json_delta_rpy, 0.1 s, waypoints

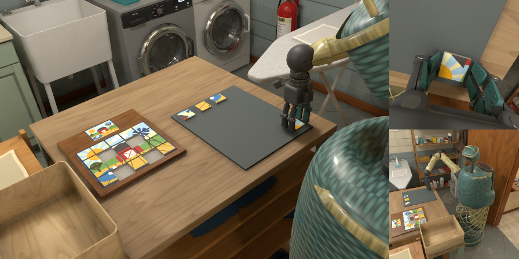R 502 -358 31, 0 -1 -100, -4 -100 1, 62. Base. Camera -112 534 794, 64 -48 -59, -65 -76 -8

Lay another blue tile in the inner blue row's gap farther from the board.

{"arm": {"position": {"x": 0.0, "y": -0.2, "z": 0.3}, "rotation": {"roll": 0.1, "pitch": -0.3, "yaw": 0.0}, "grip": 0.42}}
